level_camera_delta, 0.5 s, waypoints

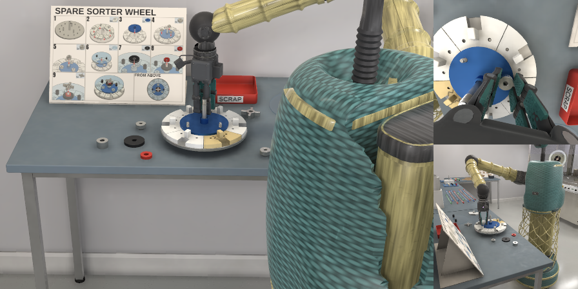R -19 879 1871, 0 100 0, 32 0 95, 26. Base. Camera 958, 1 47 88, 100 -2 0

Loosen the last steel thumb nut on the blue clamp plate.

R501501500500499500515 B500500500
